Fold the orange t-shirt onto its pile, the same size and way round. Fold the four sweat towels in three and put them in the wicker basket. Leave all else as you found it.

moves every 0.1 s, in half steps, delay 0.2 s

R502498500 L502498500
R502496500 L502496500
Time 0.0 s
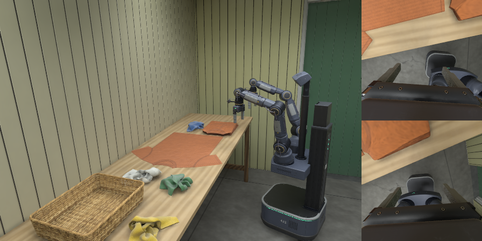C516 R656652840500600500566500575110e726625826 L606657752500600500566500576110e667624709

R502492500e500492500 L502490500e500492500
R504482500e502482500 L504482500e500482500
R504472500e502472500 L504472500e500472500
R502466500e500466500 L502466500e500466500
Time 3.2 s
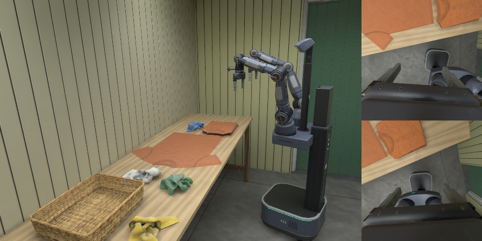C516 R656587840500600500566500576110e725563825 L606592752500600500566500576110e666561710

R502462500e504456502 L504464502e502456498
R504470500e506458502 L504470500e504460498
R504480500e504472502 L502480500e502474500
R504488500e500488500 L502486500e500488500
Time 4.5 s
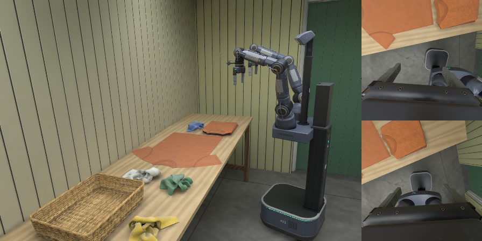C516 R655577840500600500565500576110e725550825 L604582750500600500565500576110e666549709

B519541517
B522548519
R500498496 B524553522
B526558523
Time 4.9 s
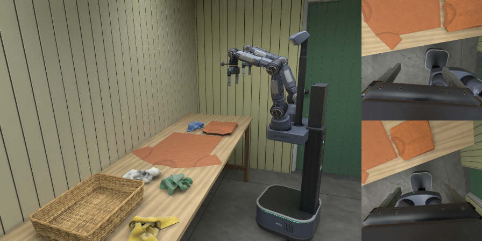C516 R636577830500600500562500578110e710550819 L590582738500600500562500578110e654549700

B528561525
B530565526
B530567527
B530567527
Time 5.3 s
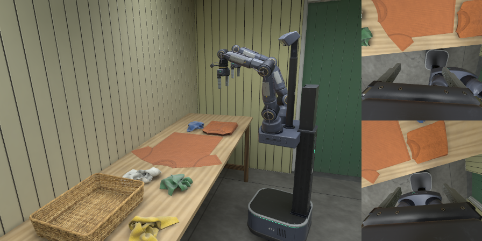C516 R608577811500600500556500583110e682550806 L567582717500600500556500583110e635549685

B530566527
B529563525
B527560524
B525556523
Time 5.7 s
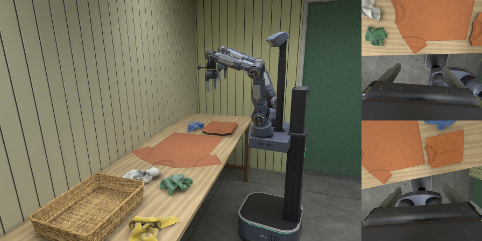C516 R576577788500600500550500587110e651550789 L543582691500600500550500587110e614549664

B523550520
B520544518
B516535514
B513528512
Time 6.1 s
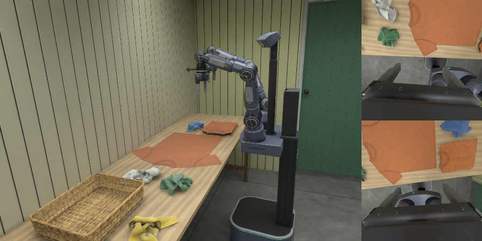C516 R552577768500600500544500590110e626550773 L525582669500600500544500590110e597549645

B510520508
B505511505
hold
hold
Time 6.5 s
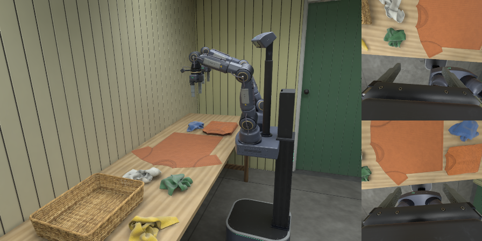C516 R541577757500600500542500591110e614550764 L517582658500600500542500591110e589549635

hold
hold
hold
hold
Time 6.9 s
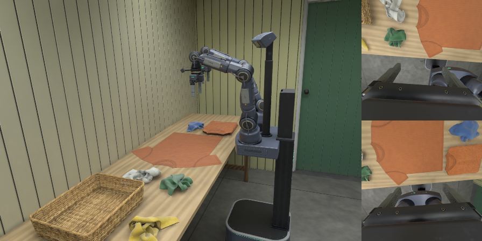C516 R541577757500600500541500591110e613550763 L518582658500600500541500591110e588549634

hold
R511508507 L508508505
R515520515500500500495 L513520509500500500495
R524532524 L519532515
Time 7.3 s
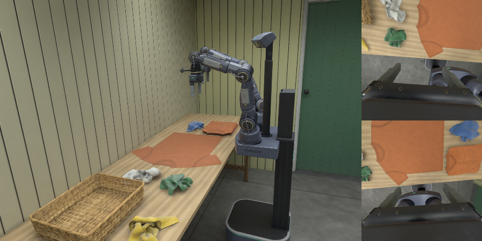C516 R541577757500600500541500591110e612550763 L518582658500600500541500591110e588549634

R528540532500500500491 L523540518500500498491
R537554539 L528554524498500498500
R539564545500500502495 L530564526498500498488
R544574549 L534574528498500498500
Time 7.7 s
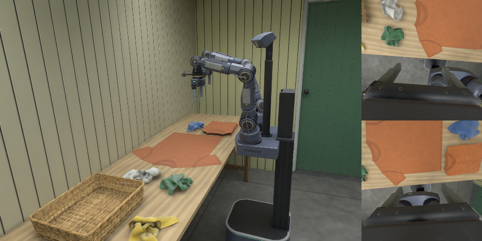C516 R546585762501600500541500591101e619548767 L521590661501600500541500591102e591549633

R546578549500500500495 L536578527500500496494
R543580545 L534580528
R539580543500500500495 L532578526500500498495
R539582543 L532580524498500498500
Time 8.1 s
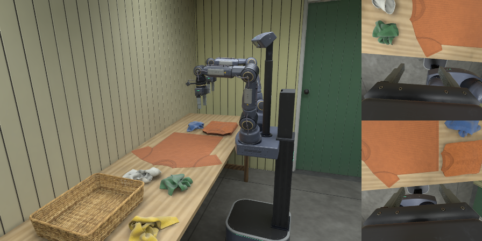C516 R554600772500600500541500591091e631547773 L527606666503600499541500591090e595549632

R539582539500500500495 L532578522498500496495
R535582536 L532578520
R533584536500500500495 L530582520500500496495
R530582532 L527580518
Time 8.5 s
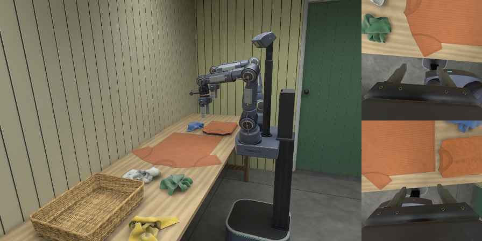C516 R562618781500600500541500591081e638547776 L534623671505600497541500591080e595549631

R530582530500500502495 L527580516500500498495
R528584528 L527580512500500498500
R524584526500500500494 L525582510500500498495
R522586522 L523582508500500496500
